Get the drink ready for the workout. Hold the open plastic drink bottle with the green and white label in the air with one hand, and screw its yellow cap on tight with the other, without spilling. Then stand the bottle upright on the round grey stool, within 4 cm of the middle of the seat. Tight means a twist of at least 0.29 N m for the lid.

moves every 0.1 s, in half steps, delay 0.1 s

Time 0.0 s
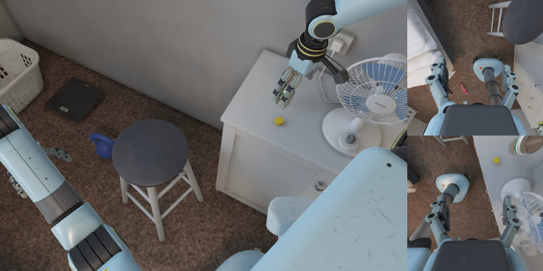C559 R562662386501600500574499568104e624559370 L403688335500600499573501569104e455657281

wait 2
R502506502
R505516506502500500500
R509528509504498502500 L500498500
R511538513506498502500
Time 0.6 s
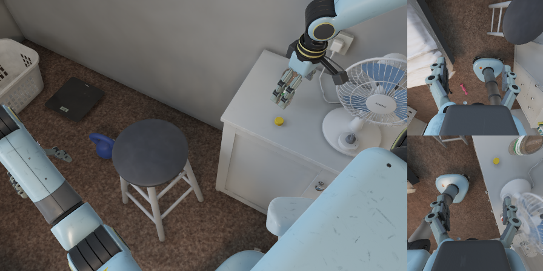C559 R563664387500600501573499568104e625560371 L403689335500600499573501569104e455657281

R513548515508500505500
R513556517510500505500
R511564517511502507500
R510570519515504509500
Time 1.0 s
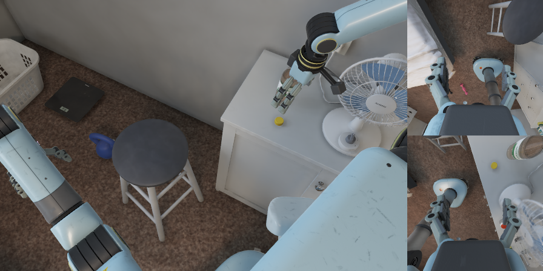C559 R565674390497600506573498568104e632572376 L403688335500600499573501569104e455657281

R508574519517506511500
R509576515519510514500
R507574513521512518500
R505572510522516520500e560630477
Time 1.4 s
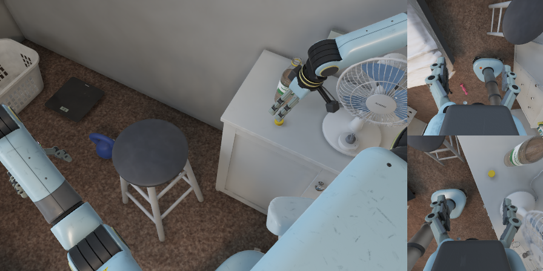C559 R566691394488597520577497563104e644599378 L403688335500600499573500569104e455657281

R505566508522520522500e549616470
R506558504522522520500e541602459
R506548502524524522500e547610444
R510540501524526522500e541600437
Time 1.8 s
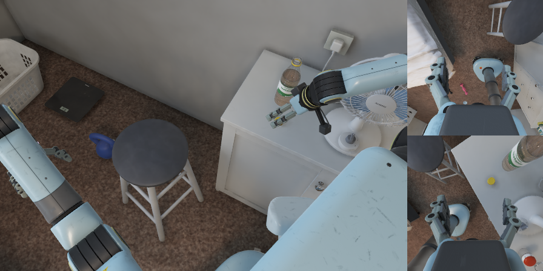C559 R567702396479591534585500553104e651616373 L403688335500600499573501569104e455657281

R514530499522526520500
R516524497521524518500
R516516497519524516500
R518512495517522513500
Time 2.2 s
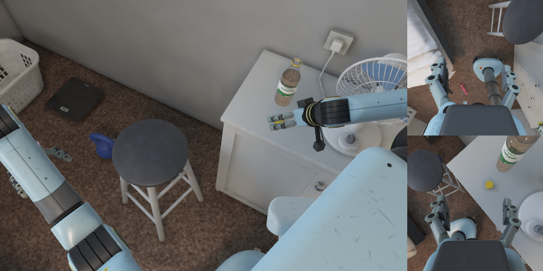C559 R569708396474582552592506538104e659634360 L403688335500600499573501569104e455657281

R516508495513518511500
R514504497511514509500
R510502499508510505500
R506500498
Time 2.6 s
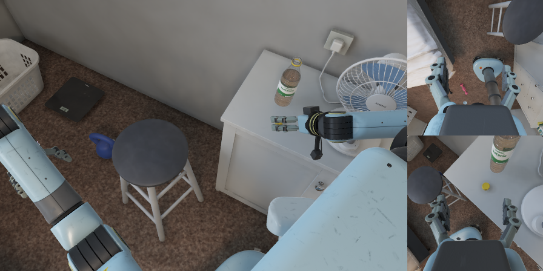C559 R572710396475574562596510526104e662644348 L403688335500600499573501569104e455657281

hold
R500498500502500500500
R500500500
hold
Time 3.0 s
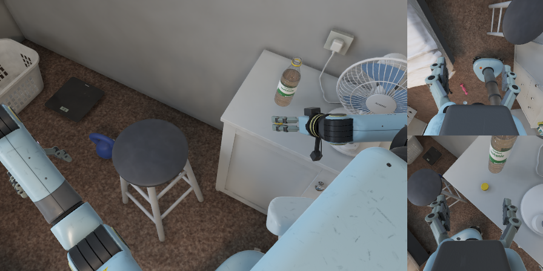C559 R573710396475574563596510526104e663645346 L403688335500600499573501569104e455657281

hold
R503506506502502500500
R509518517506504498500
R515534535512508499500
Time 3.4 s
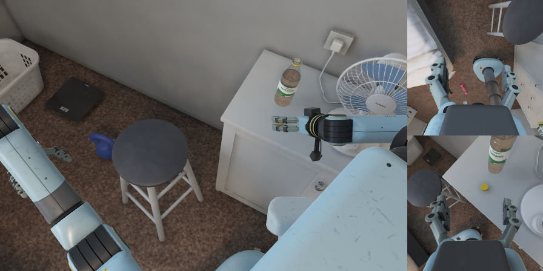C559 R573710397476573564596510525104e663646346 L403688335500600499573501569104e455657281

R522548550518512497500
R528566569524516496500
R535580581529520494500
R534580577529518494500
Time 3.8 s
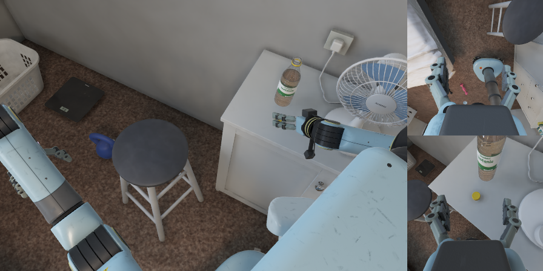C559 R578721408484564575598505517104e658663331 L403688335500600499573501569104e455657281

R529570565527516494500
R520550546520512496500
R515534531514508497500
R509516517
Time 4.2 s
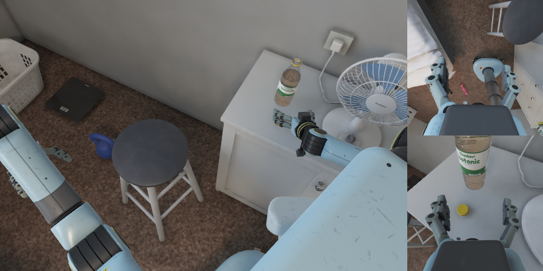C559 R583734422495551586600500506104e643680321 L403688335500600499573501569104e455657281

hold
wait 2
R500500500
hold
R500500506
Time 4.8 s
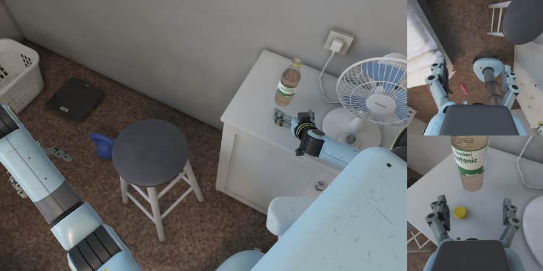C559 R584735423495550586600500506104e642681321 L403688335500600499573501569104e455657281

R497498518
R495498536
R493500558
R490500573
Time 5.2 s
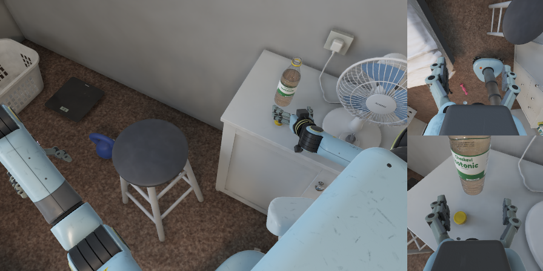C559 R583735427495550586600500506104e641681323 L403688335500600499573501569104e455657281

R487500581
R488500575
R491500557
R495500538500500502460
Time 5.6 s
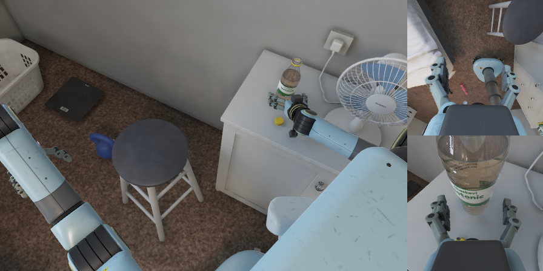C559 R580735444495550586600500506104e632683335 L403688335500600499573501569104e455657281

R496500520500500500460
R499498508500500500460
R500500500500500500467
hold
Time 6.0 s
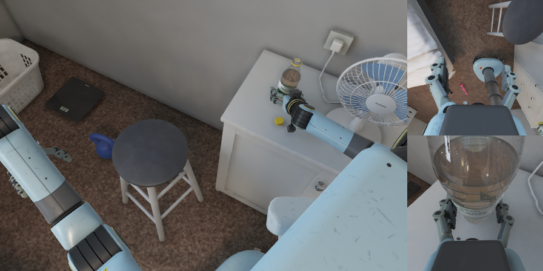C559 R580735447495550586600500506073e630684337 L403688335500600499573501569104e455657281

hold
hold
hold
hold
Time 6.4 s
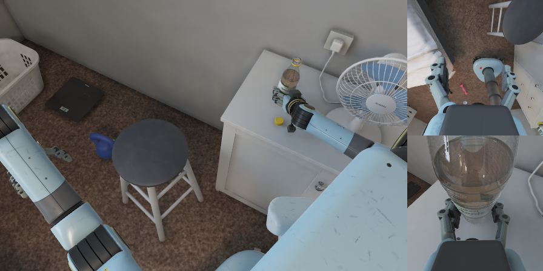C559 R580735447495550586600500506061e631684337 L403688335500600499573501569104e455657281

R500500500500500500496
hold
hold
hold
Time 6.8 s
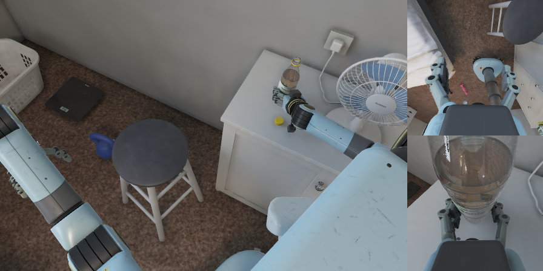C559 R580735447495550586600500506059e631684337 L403688335500600499573501569104e455657281

hold
hold
R500496498 L504500502504504502491
R500490496 L506500504510512503500
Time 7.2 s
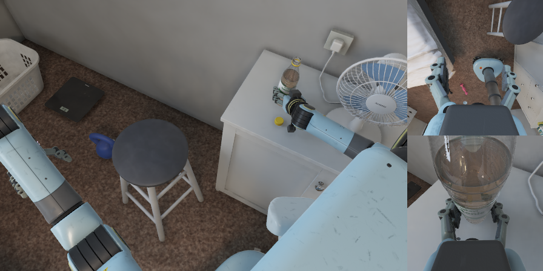C559 R580735447495550586600500506058e631683337 L403688335499600500573500568104e455657280

R500482494 L509500509512522499500
R499472492 L513498509511532493500
R491466485502498500500 L517496515511542489500
R480462480500492500500 L521498518513548487500
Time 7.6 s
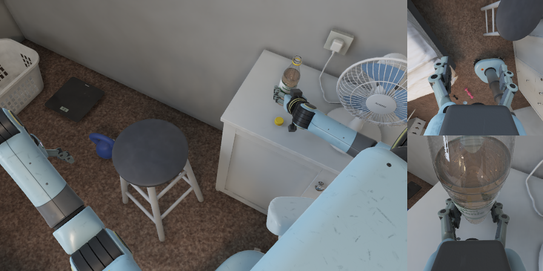C559 R580732445495550586600500506058e633683336 L405688337502600507583494555095e455659279

R462464471500486500500 L522498520515554485500
R447468466500480500500 L526498520515558485500
R431476460502474500500 L526496522517560485500
R421482457500468502500 L526498522521560486500
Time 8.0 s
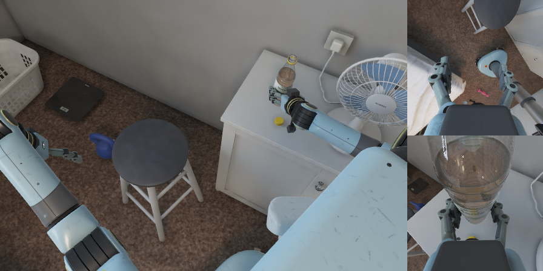C559 R570726438484550585598500519058e635682334 L411688342518597513597480513095e453656280

R414484453500466502500 L526496522525558486500
R406482448500464502500 L526496522527556488500
R400480446502462502500 L532492527529550488500
R398478447500462502500 L538492529529544488500
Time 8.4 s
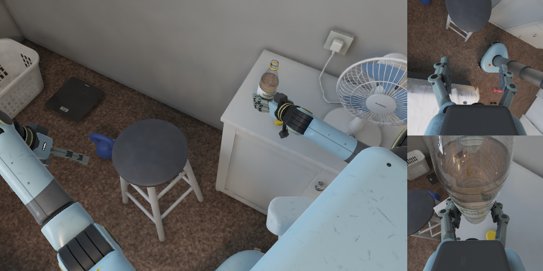C559 R552723428464550579591500542058e631685329 L416687347533592520592473471095e451653280

R398476447500462502500 L548490532531538487500
R396474445500462502500 L555488537533536485500
R400476446500462502500 L563484541534532483500
R402474448500464502500 L569482544534528481500
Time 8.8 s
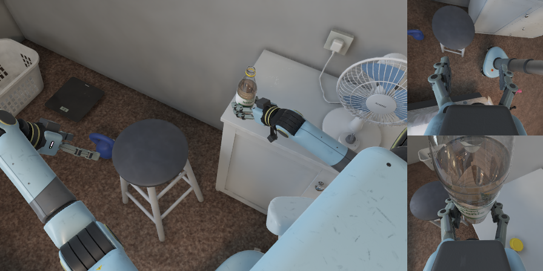C559 R534720419448550569579500561058e625689326 L425686353547584528580473446095e452653281

R402476448500464502500 L571482544534526481500
R398474445500462502500 L573482544536526481500
R396474443500462502500 L568480546538524481500
R396474443500462502500 L569480544538522481500
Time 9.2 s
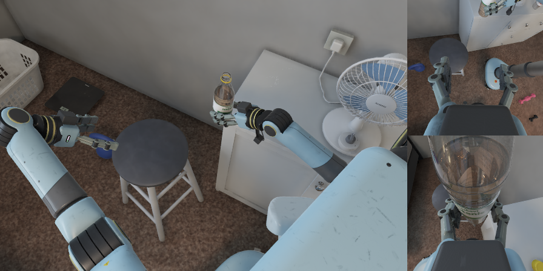C559 R515716409433550554562499578058e613694322 L439682363563569536565479427095e455654283

R400476446498462502500 L565480541536518483500
R404474446498462502500 L561482537533516485500
R404474446498464502500 L553484534531514487500
R400474444500462502500 L544488528525512488500
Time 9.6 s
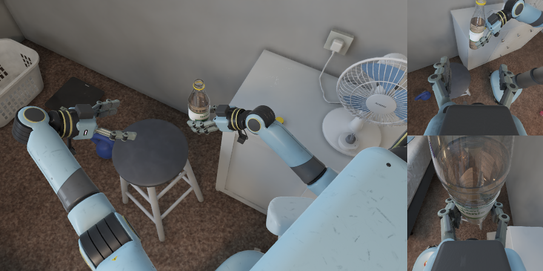C559 R493711397420551533538499593058e594697321 L453678372576550542551494414095e460655286

R400474444500462502500 L531490519519508492500
R406474446498464502500 L519494512512506495500
R422480453498470502500 L510496505
R439482463498476502500
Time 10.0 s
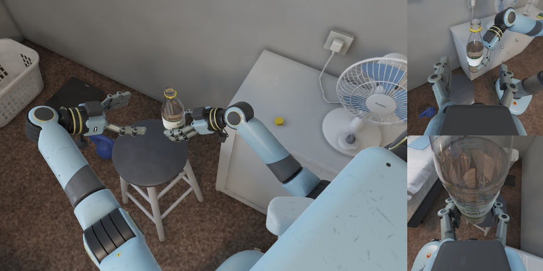C559 R475707387415551513515500599058e577695321 L458677375580542543547500412095e461654288

R458486472500484502500
R473486482500490502500
R487492491
hold
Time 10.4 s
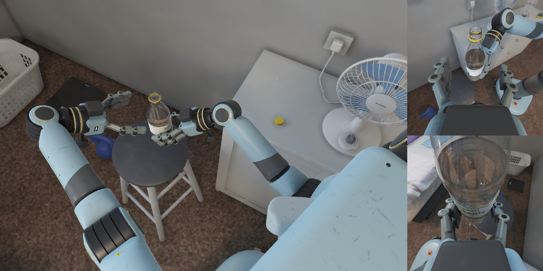C559 R469706383414550506507500600058e572694321 L458677375580542543547500412095e461654288

hold
hold
hold
hold
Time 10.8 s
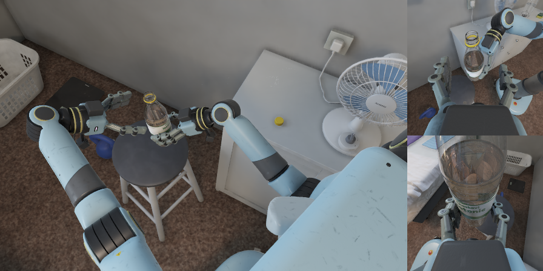C559 R469706383414550506507500600058e572694321 L458677375580542543547500412095e461654288

L502498498
hold
hold
R500498498
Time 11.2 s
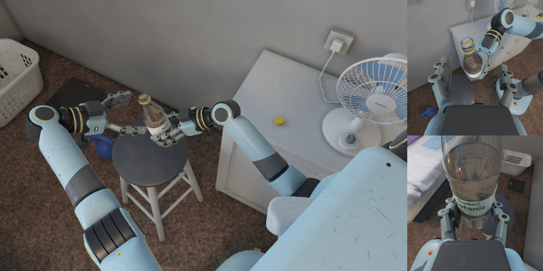C559 R469706383414550506507500600058e572694321 L458677375580542543547500412095e461654288

hold
R502496498
L502498498
L508502503
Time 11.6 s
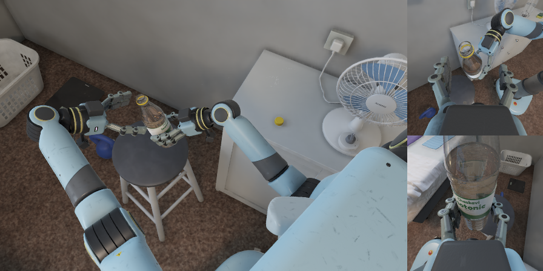C559 R469706383414550506507500600058e572694321 L458677375580542543547500412095e461654288

L517506509
L536516521
L550522530
L556526533
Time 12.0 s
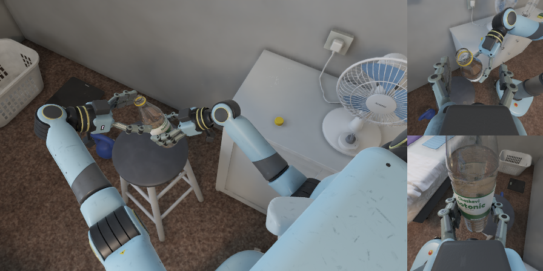C559 R469706383414550506507500600058e572694321 L464680379580542543547500412095e465655290

L552524530
L540518523
L527512516500500500462
L513506509
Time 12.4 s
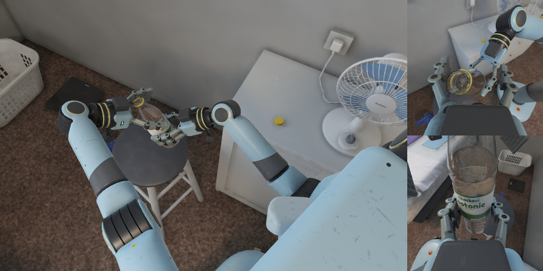C559 R469706383414550506507500600058e572694321 L472684384580542542547500412094e469654293

L508502505
hold
hold
hold
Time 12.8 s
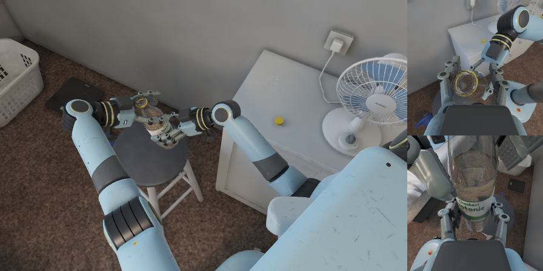C559 R469706383414550506507500600058e572694321 L473684385580542542547500412057e469654293

hold
hold
hold
L500498498500498500497
hold
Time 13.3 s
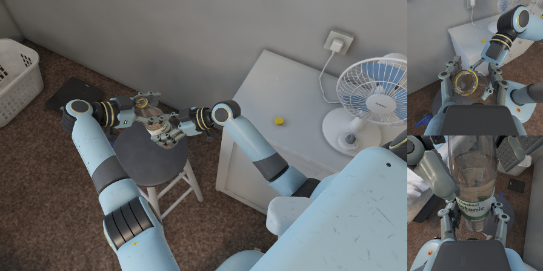C559 R469706383414550506507500600058e572694321 L473684385580542542547500412057e469654293

hold
hold
hold
hold
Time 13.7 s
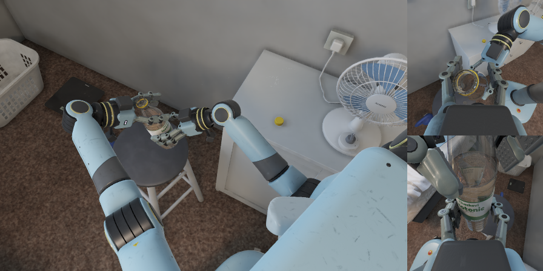C559 R469706383414550506507499600058e572694321 L473684385580542543547500412054e470654293

L500500498500500500496
hold
hold
R500496500
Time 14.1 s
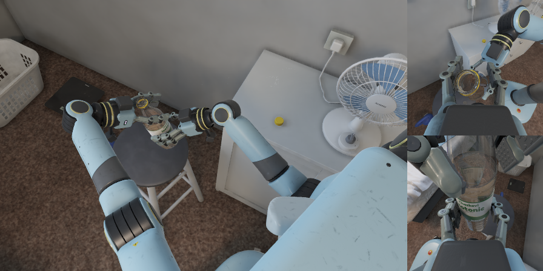C559 R469706383414550506507499600058e572694321 L473684385580542543547500412050e469654293

hold
hold
hold
hold
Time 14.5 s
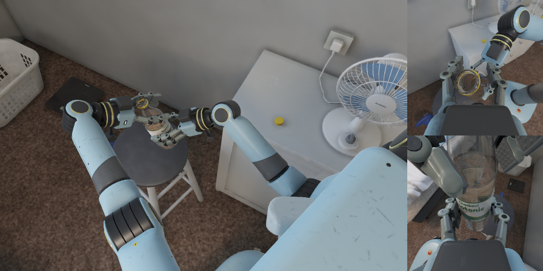C559 R469706383414550506507499600058e572694321 L473684385580542543547500412050e469654293

L502500498500500500497
hold
R500496500498500502500
hold
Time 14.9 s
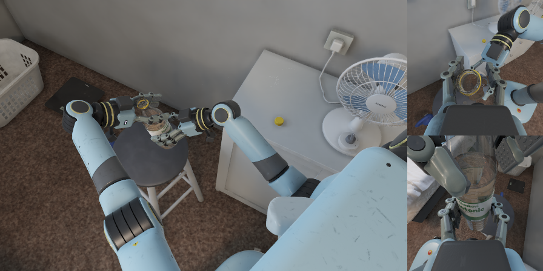C559 R469706383414550506507499600058e572694321 L473685385580542543547500412047e469654293

hold
hold
hold
hold
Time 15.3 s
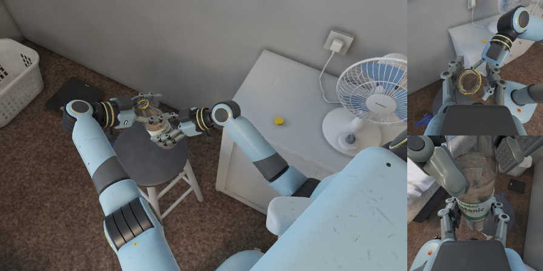C559 R469706383413550506506500600058e572694321 L473685385580542543547500412047e469654293

R502494500498500500495 L500498498500500500538
hold
R502496500 L500498498
hold
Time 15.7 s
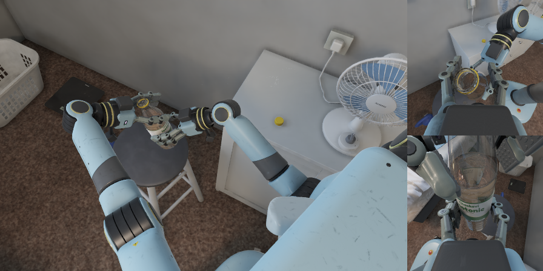C559 R469705383414550505506500600057e572694322 L473685385580542543547500412061e469654293

hold
hold
hold
R502496500502498502500
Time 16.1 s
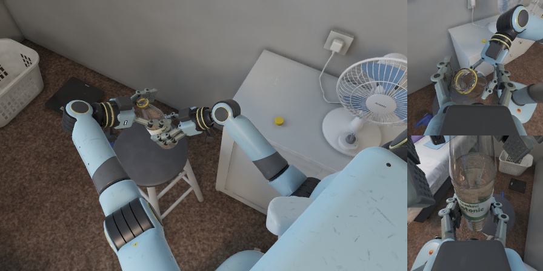C559 R469706383414550505506501600055e572694322 L473685385580542543547500412085e469654293

R502492500500492504500
R504486502500482506500
R504478502497470510500
R506474504497462512500
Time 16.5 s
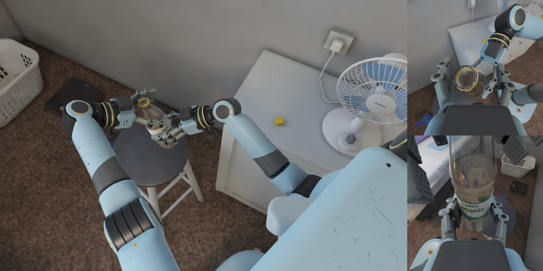C559 R469704383412548498498501600055e573693328 L473684385580542543547500412085e469654293

R508472505495456514500
R510470505495456516500
R510470505497456516500
R508472505497458514500
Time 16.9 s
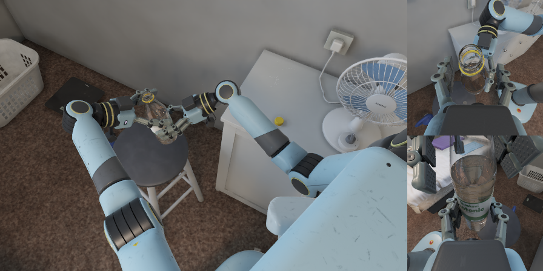C559 R470700384412540474473502596055e574690339 L473685385580542543547500412085e469654293

R506474502497464512500
R506480502497474510500
R504488500500484506500
hold
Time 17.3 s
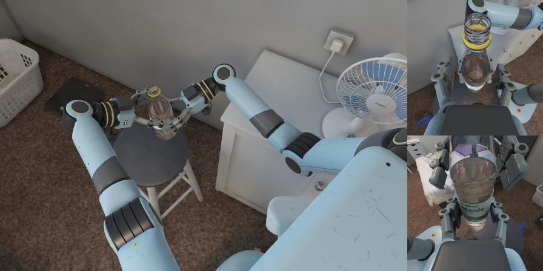C559 R472695385419532451448500586055e569683351 L473685385580542543547500412085e469654293

R502496498500498500500
hold
hold
hold
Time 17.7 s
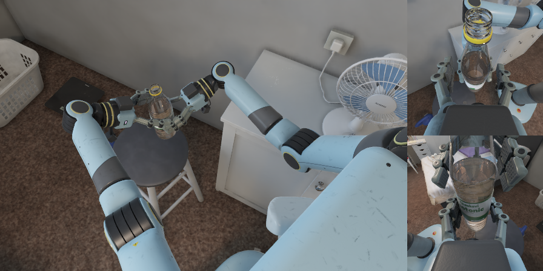C559 R472695385420532449447500585055e569682352 L473685385580542543547500412085e469654293

hold
R500496498
hold
hold
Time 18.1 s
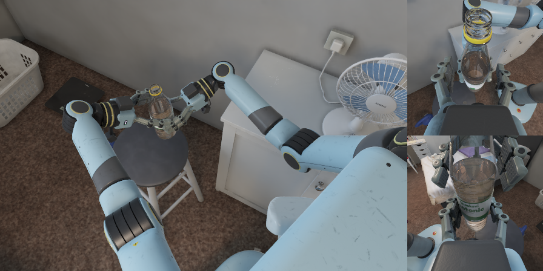C559 R472695385420532450447500585055e569682352 L473685385580542543547500412085e469654293

R502496498
hold
hold
L504498498500500500492
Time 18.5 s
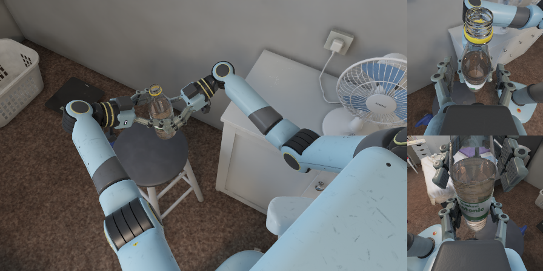C559 R472695385420532450447500585055e569683351 L473685385580542543547500412085e469654293

L506498497500500500466
hold
hold
hold
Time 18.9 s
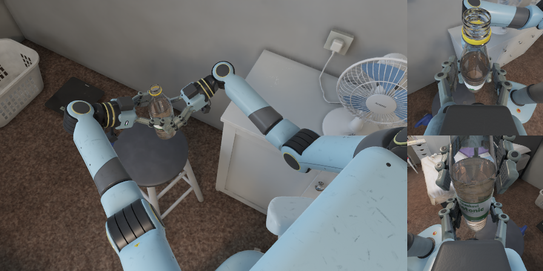C559 R472695385420532449447500585055e569683351 L474685384580542543547500412058e470655293

hold
hold
hold
hold
